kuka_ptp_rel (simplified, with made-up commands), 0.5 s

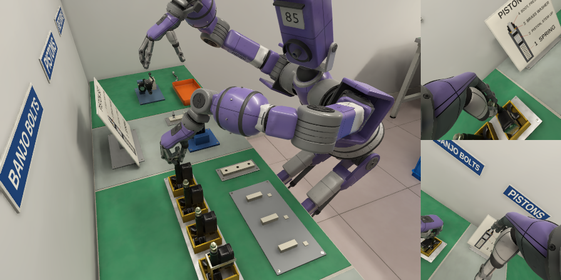R joints 155 27 -71 73 -101 103 -136, 586 -120 1182, 0 0 -100, 100 0 0, 96, tips 15 -12 123, 21 106 124, 4 106 125, -13 107 122. L joints 148 32 -105 94 79 -64 56, 624 68 937, -1 1 -100, -98 18 1, 4, tips 15 -37 124, 25 -57 126, 6 -53 124, -10 -41 59. Torso joints 275. Base. Camera 733 726 1491, -26 -76 -59, -94 35 -4

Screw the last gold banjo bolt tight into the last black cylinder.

R: PTP_REL {A1 0.02, A2 -0.06, A3 -0.01, A4 -0.04, A5 -0.01, A6 0.01, A7 0.01}
L: PTP_REL {A1 -16.67, A2 -0.42, A3 23.11, A4 -19.86, A5 25.97, A6 -7.45, A7 -76.99}
L: GRIP(0.0)
L: SET_middle({middle_x 0.6, middle_y -1.3, middle_z 0.7})
L: SET_ring({ring_x 0.0, ring_y -0.9, ring_z -1.6})
